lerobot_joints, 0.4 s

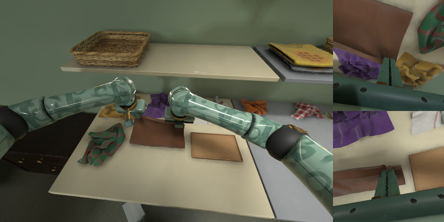R joints 69 12 -76 90 81 -111 108, 512 -9 941, 34 0 -94, 1 -100 0, 2. L joints 73 41 -78 103 85 -97 92, 529 185 954, 34 0 -94, 0 100 0, 2. Torso joints 368. Base. Head 6 46. Camera 136 8 1406, 69 7 -72, 10 -100 0
{"right_j1.pos": 68.6, "right_j2.pos": 11.8, "right_j3.pos": -76.1, "right_j4.pos": 90.3, "right_j5.pos": 81.0, "right_j6.pos": -111.4, "right_j7.pos": 107.7, "right_grip.pos": 2, "left_j1.pos": 73.1, "left_j2.pos": 40.6, "left_j3.pos": -78.5, "left_j4.pos": 103.1, "left_j5.pos": 85.0, "left_j6.pos": -97.1, "left_j7.pos": 91.8, "left_grip.pos": 2, "t1.pos": 368.3, "forward.pos": 0.0, "left.pos": 0.0, "turn_left.pos": 0.0, "pan.pos": 5.6, "tilt.pos": 45.8}

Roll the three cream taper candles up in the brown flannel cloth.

{"right_j1.pos": 66.2, "right_j2.pos": 9.7, "right_j3.pos": -76.2, "right_j4.pos": 81.9, "right_j5.pos": 73.9, "right_j6.pos": -103.1, "right_j7.pos": 99.5, "right_grip.pos": 3, "left_j1.pos": 69.9, "left_j2.pos": 37.4, "left_j3.pos": -78.2, "left_j4.pos": 94.9, "left_j5.pos": 79.7, "left_j6.pos": -91.1, "left_j7.pos": 85.5, "left_grip.pos": 0, "t1.pos": 368.3, "forward.pos": 0.0, "left.pos": 0.0, "turn_left.pos": 0.0, "pan.pos": 5.6, "tilt.pos": 45.9}
